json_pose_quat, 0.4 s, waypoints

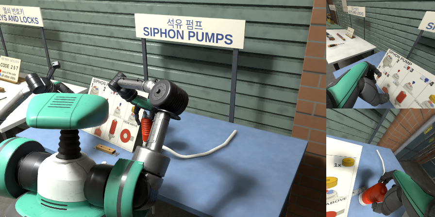R 549 -68 166, 0 0 -100, 44 -90 0, 54, tips 15 12 124, 24 81 125, 6 81 125, -10 39 64, -21 39 58. L 520 255 262, 50 -50 -71, -70 -71 0, 34, tips 15 -13 125, 15 -81 126, 6 -43 74, -10 -40 66, -21 -39 59. Base. Camera -512 -525 786, 85 30 -44, 32 -95 -4
{"right": {"position": [0.549, -0.068, 0.166], "rotation": [0.000, -0.974, -0.226, 0.002], "gripper": 0.054, "thumb": [0.015, 0.012, 0.124], "index": [0.024, 0.081, 0.125], "middle": [0.006, 0.081, 0.125], "ring": [-0.010, 0.039, 0.064], "little": [-0.021, 0.039, 0.058]}, "left": {"position": [0.520, 0.255, 0.262], "rotation": [0.146, 0.855, -0.351, 0.354], "gripper": 0.034, "thumb": [0.015, -0.013, 0.125], "index": [0.015, -0.081, 0.126], "middle": [0.006, -0.043, 0.074], "ring": [-0.010, -0.040, 0.066], "little": [-0.021, -0.039, 0.059]}, "base": [0.000, 0.000, 0.000]}

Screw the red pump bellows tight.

{"right": {"position": [0.550, -0.068, 0.166], "rotation": [0.002, -0.779, -0.626, 0.003], "middle": [0.006, 0.082, 0.125], "ring": [-0.010, 0.040, 0.066], "little": [-0.021, 0.039, 0.059]}, "left": {"rotation": [0.147, 0.852, -0.357, 0.353], "thumb": [0.015, -0.012, 0.125], "ring": [-0.010, -0.040, 0.065], "little": [-0.021, -0.039, 0.060]}}
